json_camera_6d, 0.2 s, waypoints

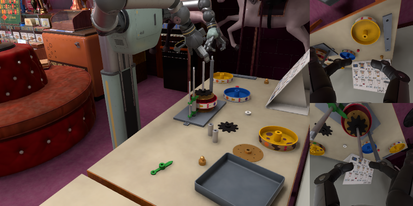R 227 -202 1140, 52 68 52, -23 -47 85, 34, tips 0 -27 129, 23 102 129, 0 25 131, -23 102 129. L 398 -327 1565, 24 97 -6, 87 -19 45, 41, tips 0 30 129, 23 -103 129, 0 -29 130, -23 -103 129. Base. Camera 1385, -6 -90 -43
{"right": {"position": [0.227, -0.202, 1.140], "rotation": [-0.821, 0.564, 0.088, -0.234, -0.473, 0.850], "gripper": 0.034, "thumb": [0.000, -0.027, 0.129], "index": [0.023, 0.102, 0.129], "middle": [0.000, 0.025, 0.131], "ring": [-0.023, 0.102, 0.129]}, "left": {"position": [0.398, -0.327, 1.565], "rotation": [-0.422, 0.159, 0.893, 0.874, -0.191, 0.447], "gripper": 0.041, "thumb": [0.000, 0.030, 0.129], "index": [0.023, -0.103, 0.129], "middle": [0.000, -0.029, 0.130], "ring": [-0.023, -0.103, 0.129]}, "base": [0.000, 0.000, 0.000]}

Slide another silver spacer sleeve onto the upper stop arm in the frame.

{"right": {"position": [0.237, -0.202, 1.124], "rotation": [-0.833, 0.529, 0.160, -0.142, -0.484, 0.863], "gripper": 0.034, "thumb": [0.000, -0.027, 0.129], "index": [0.023, 0.103, 0.129], "middle": [0.000, 0.025, 0.131], "ring": [-0.023, 0.102, 0.129]}, "left": {"position": [0.399, -0.327, 1.565], "rotation": [-0.422, 0.158, 0.893, 0.874, -0.191, 0.447], "gripper": 0.041, "thumb": [0.000, 0.030, 0.129], "index": [0.023, -0.103, 0.129], "middle": [0.000, -0.028, 0.130], "ring": [-0.023, -0.102, 0.130]}, "base": [0.000, 0.000, 0.000]}
